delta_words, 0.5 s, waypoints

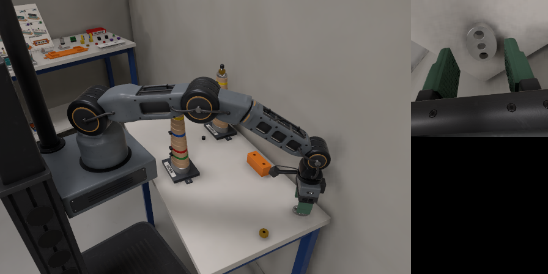R 299 679 649, 0 100 0, 16 0 99, 54. Base. Camera 723, 0 56 83, 100 0 0

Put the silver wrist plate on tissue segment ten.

R left 1 down 29 away 2 tipaway 0
